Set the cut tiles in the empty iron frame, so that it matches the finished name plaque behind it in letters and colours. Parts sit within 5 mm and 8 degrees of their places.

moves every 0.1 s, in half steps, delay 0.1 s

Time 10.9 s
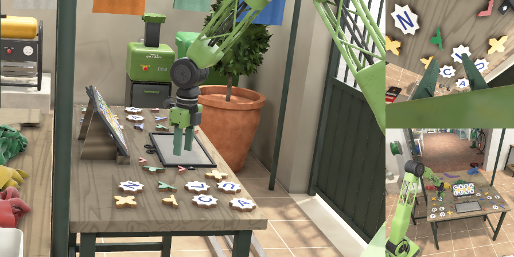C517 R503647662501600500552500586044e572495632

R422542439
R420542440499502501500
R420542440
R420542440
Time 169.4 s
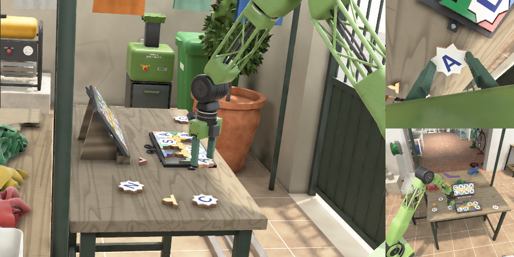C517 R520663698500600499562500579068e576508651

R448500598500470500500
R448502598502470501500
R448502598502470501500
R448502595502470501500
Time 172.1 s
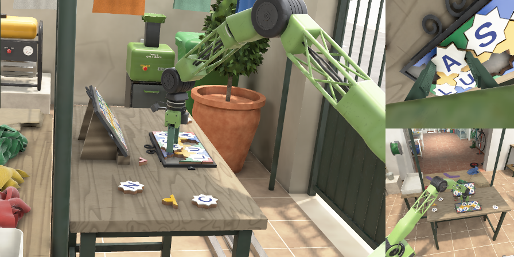C517 R497670742500600500518500598068e565539676

hold
hold
hold
hold
R500482500
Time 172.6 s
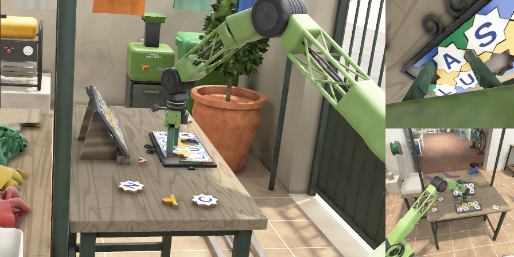C517 R497670742500600500518500598074e565539676

R501468496
R510474482500504500500
R518492463501510498500
R528500442500516500500
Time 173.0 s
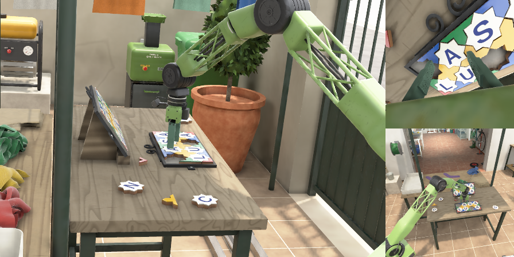C517 R498665740500600500520500598074e566535674

R531500424500520500460
R526500411500524500460
R510504406498528499460
R474504420498528499460
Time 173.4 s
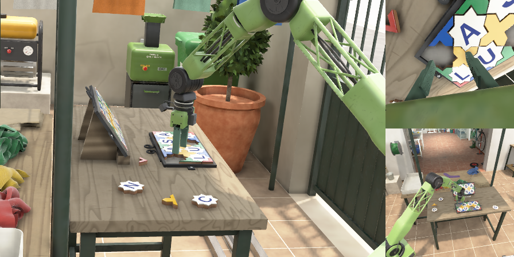C517 R503665724500600501534500594062e568525666

R437504441498526499471
R413508470498526499500
R405508497500528500500
R409510511500526500500
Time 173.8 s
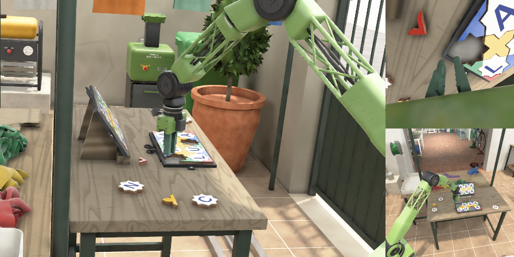C517 R489666711501600500555500583020e558530658

R422510515500524500500
R441512513499518502500
R461512512500512503500
R479506509502506501500
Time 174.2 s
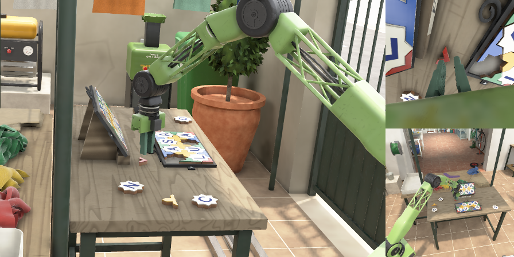C517 R475669714501600499567500574020e551538659

hold
R499502502
hold
hold
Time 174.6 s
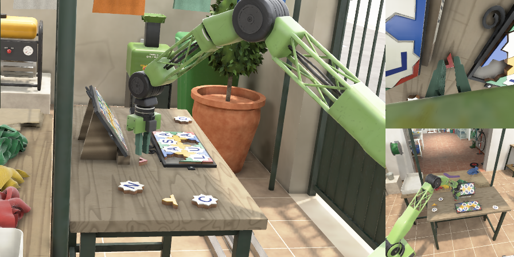C517 R472669715500600500569500572020e550540660

hold
hold
R498514499
R500530497
R498532499
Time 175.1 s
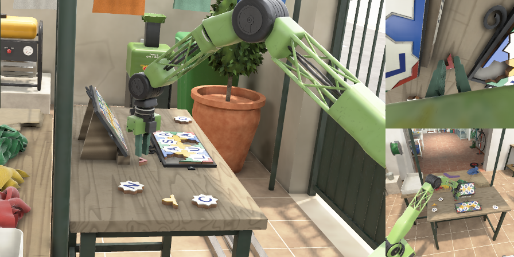C517 R472672715500600500569500572020e549541660

R500520500500500500480
R500510500
R500506500
hold
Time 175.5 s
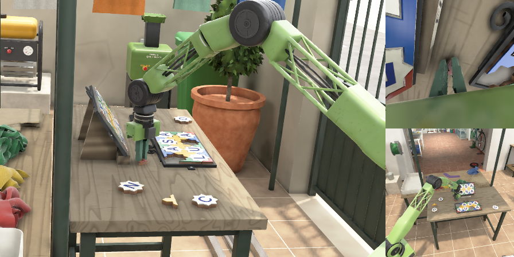C517 R472676715500600500569500572010e548544661

hold
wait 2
R500484500
R503468500500502500500
R506468500500512500500
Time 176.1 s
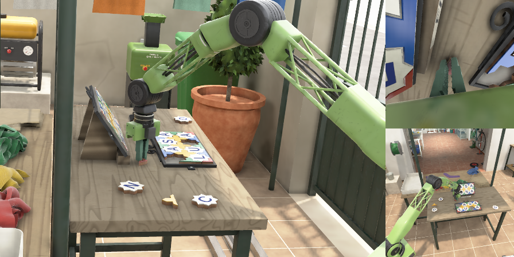C517 R472675715500600500569500572009e548543661

R508480499500526500500
R514486499500544500500
R521482500500558500500
R527482499500566500500
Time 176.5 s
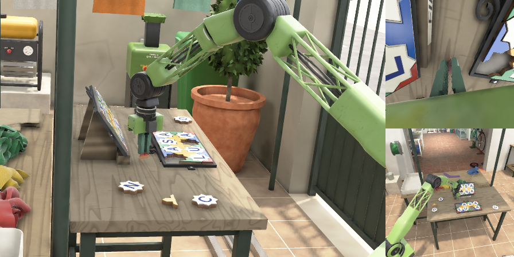C517 R475669714500600500585500552009e552538660

R530486499500572500500
R534490497500574500500
R534496497500574500500
R534498497500574500500
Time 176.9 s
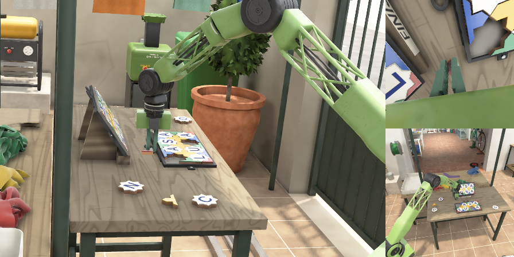C517 R482666714500600500600500500009e556532659

R534498497500576500500
R535500499500576500500
R535502499500576500500
R535500499500576500500
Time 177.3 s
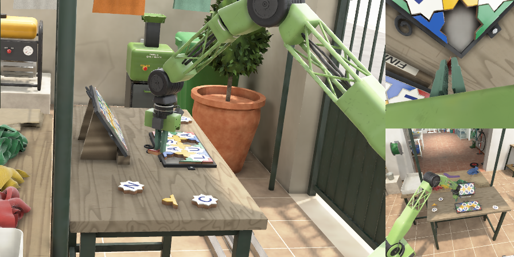C517 R488666714500600500587500451009e559529659

R534500497500574500500
R531504498498570499500
R527506499498562499500
R521504500500548500500
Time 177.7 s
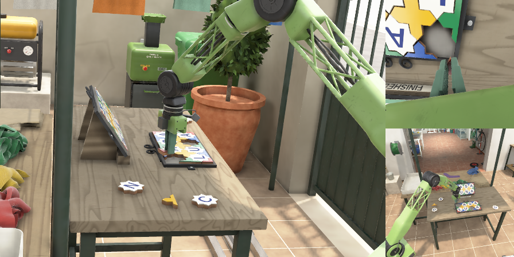C517 R496666713500600500548500412009e563526660

R514500499500534500500
R507502498500518500500
R503502500500506500500
R502500501500502500500
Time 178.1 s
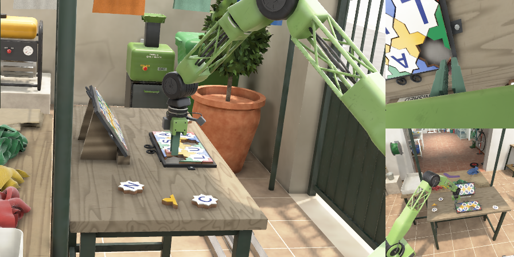C517 R499667713500600500522500402009e564525660

hold
R500500500
hold
hold
R501512498
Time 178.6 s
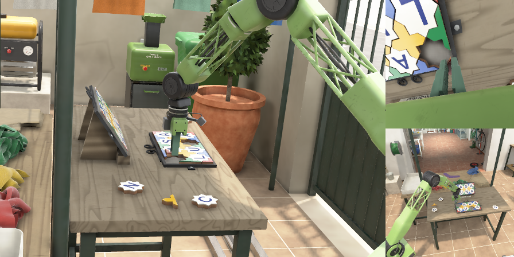C517 R499667713500600500521500402009e564525660

R501524498
R500530500
R500528500
R500520500
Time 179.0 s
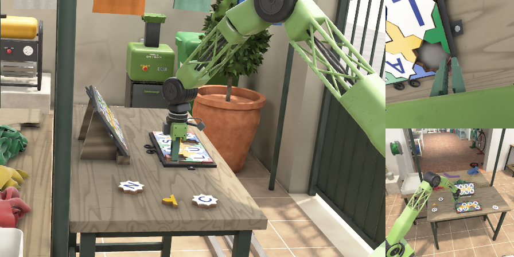C517 R499672713500600500521500402009e563527661

R500512500
hold
hold
R499500502500500500510
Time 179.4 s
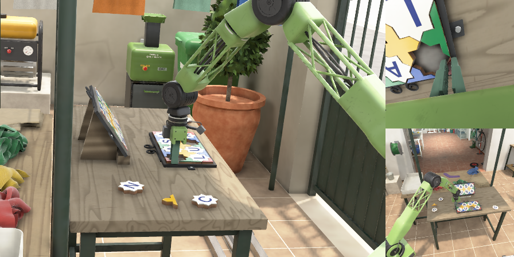C517 R499674713500600500521500402009e562528662

R499500502500500500507
hold
hold
hold
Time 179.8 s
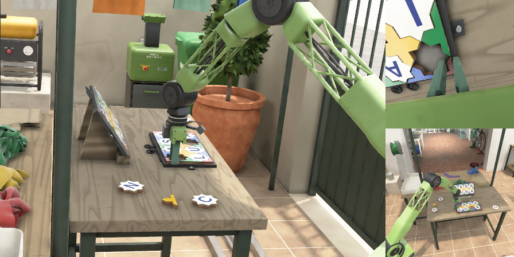C517 R499674713500600500521500402016e562528662

hold
R500484500
R503466497
R506460484500502500500
R510466467500506500500
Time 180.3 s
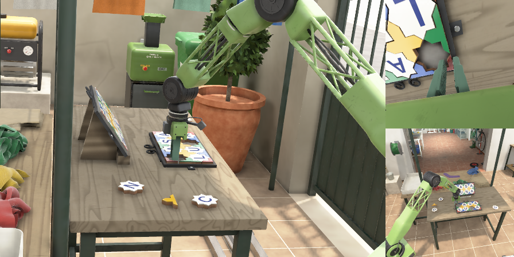C517 R500669712500600500521500402017e563526661

R518474442500508500500
R528480421500510500540
R531492408500512500540
R534498402500514500540
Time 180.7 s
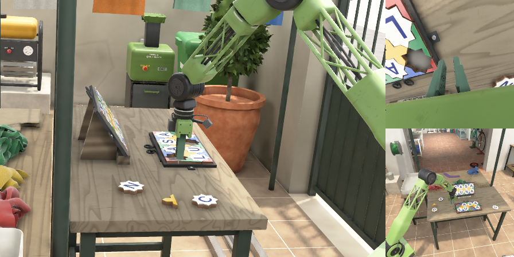C517 R504665698500600500514500401023e567517653

R535498398500516500540
R535498398498514499536
R535500398498514499500
R533500400498514499500
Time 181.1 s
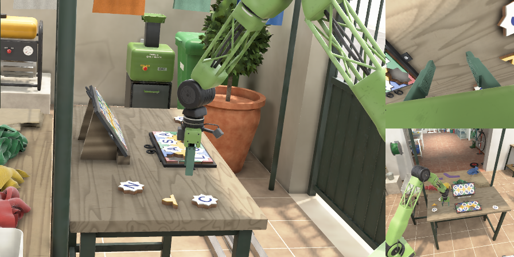C517 R513664673499600500502500400078e569506638

R533500397498514499500
R533502400498514499500
R531506408500514500500
R526508420500512500500
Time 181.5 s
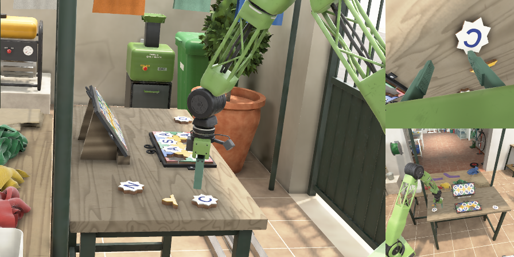C517 R519665654500600500492500400078e570502629

R521508439498508499500
R514508459498506499500
R507506480
R502504491
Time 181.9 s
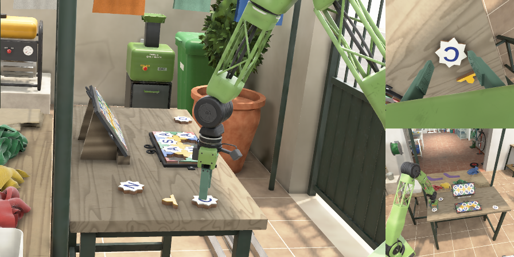C517 R523667642500600500486500401078e570499621

R501502498
hold
hold
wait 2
R501514498
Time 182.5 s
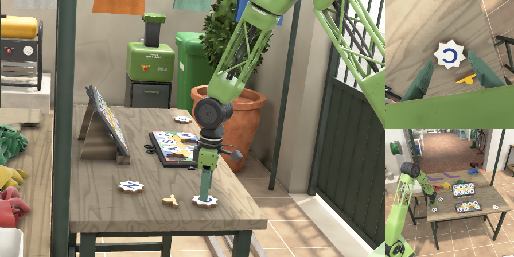C517 R523667641500600500486500401078e569499621

R503530497
R501532498
R500520500500502500478
R500512500
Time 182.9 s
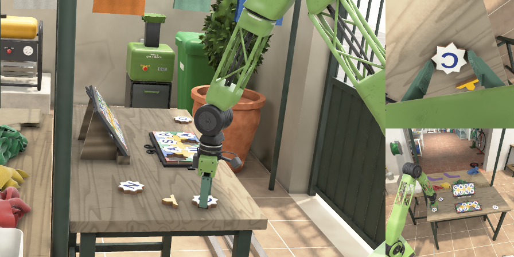C517 R524672641500600500485500401076e566503622

R500506500500500500500
hold
hold
R500486500
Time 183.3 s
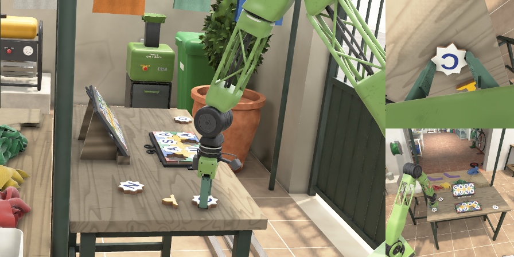C517 R524673641500600500485500401068e565503622

R500468503
R497460516500496500500
R491464532500490500500
R484472555500484500500
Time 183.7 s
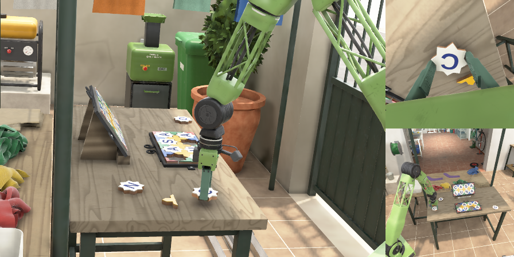C517 R523666645500600500489500401068e570499622

R479480574500480500500
R474490589500478500500
R472496597500476500500
R472498600502474501500
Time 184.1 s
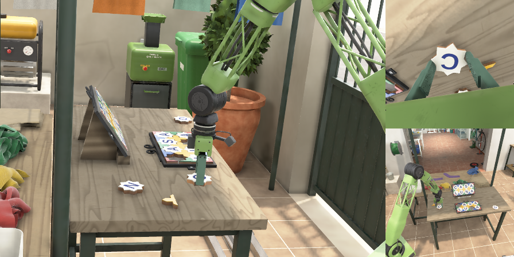C517 R518663660500600500503500400068e572501629

R472500600502474501500
R472500600500474500500
R471500602500474500500
R471502599502474501500
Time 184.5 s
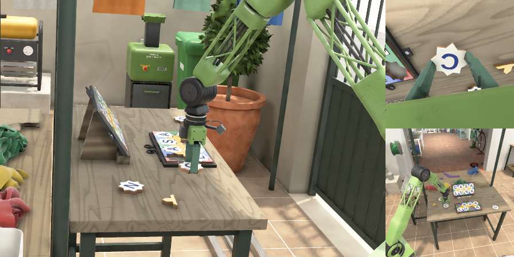C517 R512663683500600499523499403068e571507641

R471500599502474501500
R472500600502474501500
R474502599502474501500
R476504590502476501500
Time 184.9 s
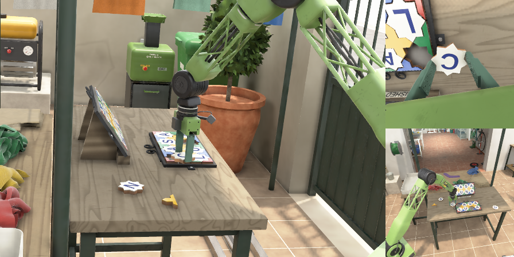C517 R506663705500600499543500409068e569515653

R478504578500480500500
R483504559500484500500
R487506539502488501500
R493504520
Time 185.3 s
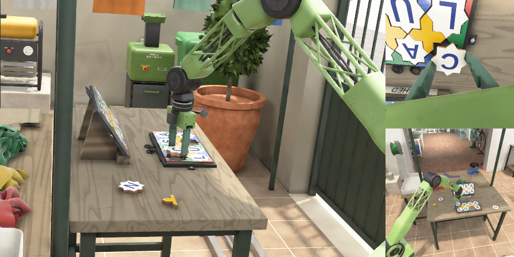C517 R501664720500600499555499417068e567524663

R498500509500498500500
hold
hold
R500500500
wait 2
R500506500
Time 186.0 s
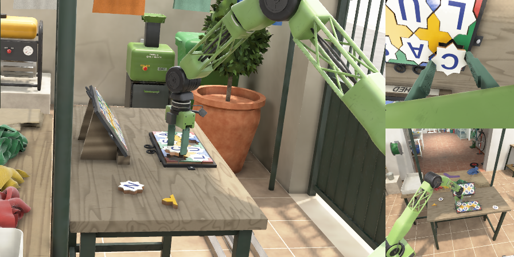C517 R501664722500600499557500418068e567526665

R500514500502498501500
R500520500
R501518498
R500516500
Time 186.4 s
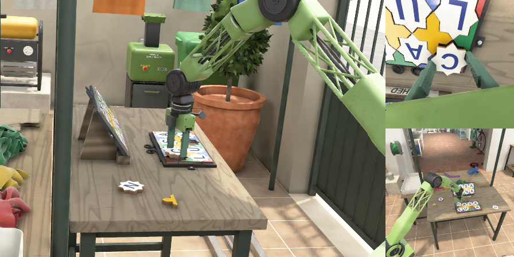C517 R501667722499600500557500418068e566527665

R500510500
R500504500
hold
hold
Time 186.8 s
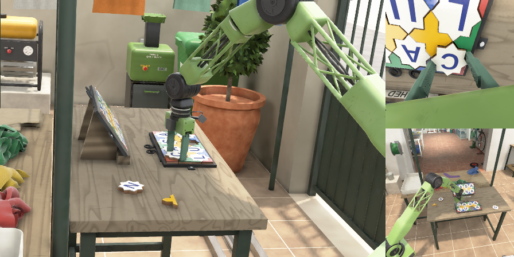C517 R501669722499600500557500418068e566528666

R500500500498500499510
R500500500500500500506
R500500500
hold
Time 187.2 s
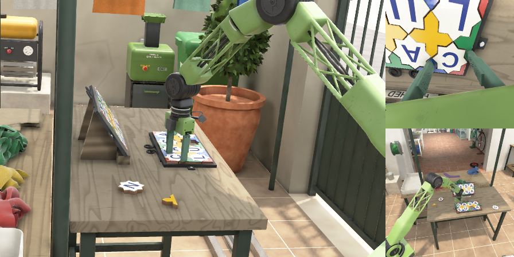C517 R501669722499600500557501418074e566528666

hold
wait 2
R500482500
R498468496
R491474479
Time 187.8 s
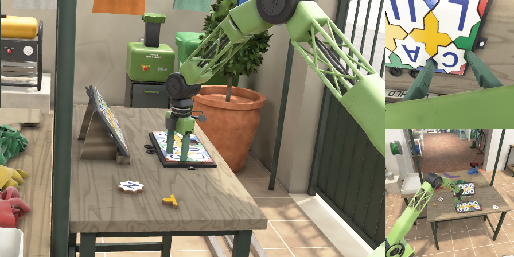C517 R501668722499600500557500418074e566527666

R481492460
R471496441500498497500
R466496426501496498504
R459500415500496500500
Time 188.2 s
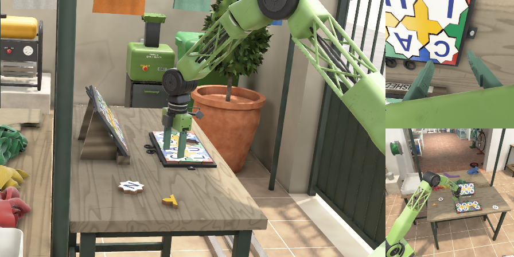C517 R497664714500600500558500419074e564524660

R456500410
R456500407500496500500
R457500405500496500500
R456500407500496500500
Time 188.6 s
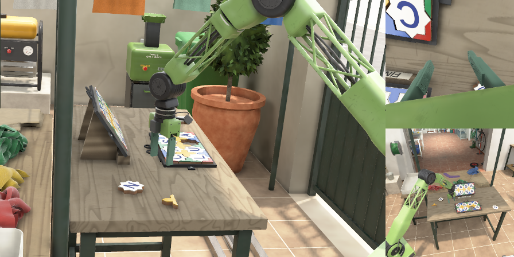C517 R488664694500600501560500420078e558522648

R456502407497496500500
R456500407497496500500
R457500408500496500500
R459506415500496500500
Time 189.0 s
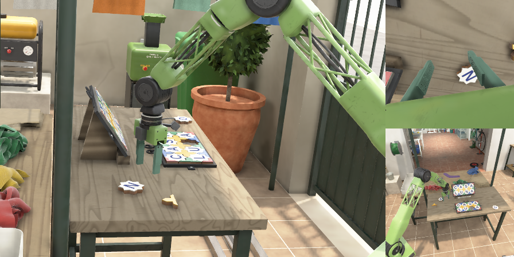C517 R478665674500600500562500422078e552521636

R466508426
R475508447500498500500
R482508463
R490506481
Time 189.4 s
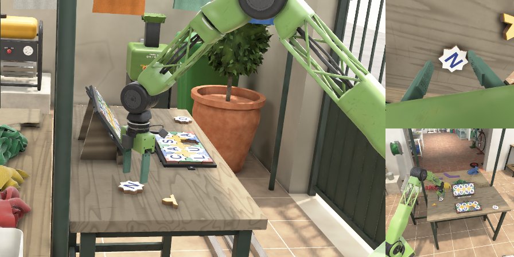C517 R471666658500600500564500423078e547522626

R497504492
hold
hold
R500500500
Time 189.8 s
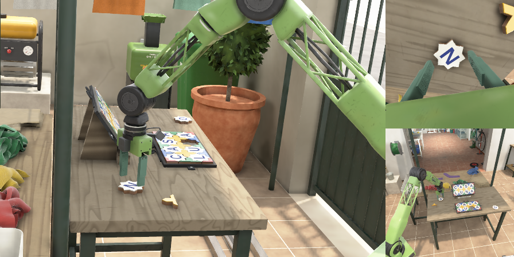C517 R469667655500600500564500424078e546522625

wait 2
R500516500
R500530500500498500500
R500532500
R500520500499500502478
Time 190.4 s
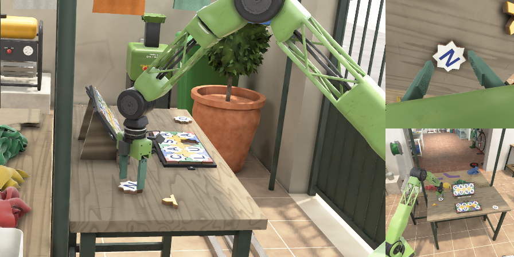C517 R469670655500600500565500424078e544524625

R500510500
R500506500500500500500
hold
hold
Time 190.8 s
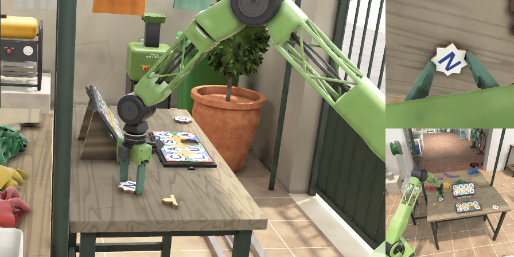C517 R469673655500600500565500424069e543526626

hold
hold
R500484500
R502468501
R507460514500498500500
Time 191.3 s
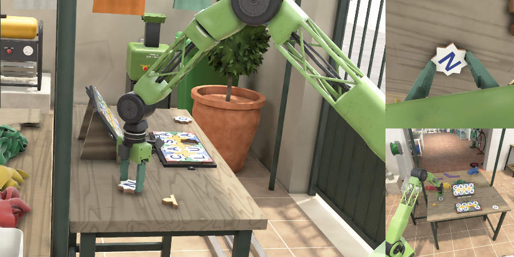C517 R469671655500600500565500424068e544525626

R511464533500494500500
R521472555500490500500
R528480572500488500500
R534490587500484500500
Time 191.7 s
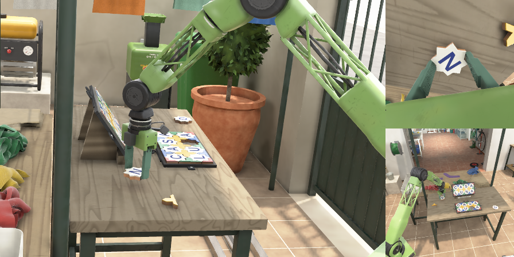C517 R473664664500600500569500428068e549521629

R536496594500484500500
R537498598500484500500
R537498598500484500500
R537500595501482498500
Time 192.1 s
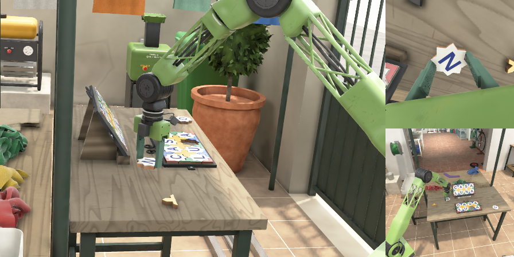C517 R482663687500600499579500438068e556522644

R537502595501482498500
R537500595502484501500
R537498598502484501500
R539498596500484500500
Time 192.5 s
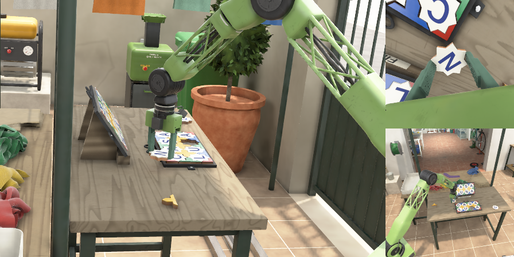C517 R489663706500600500585500448068e560524653

R536502597500484500500
R537500595500482500500
R536500597500482500500
R537500598503484500500
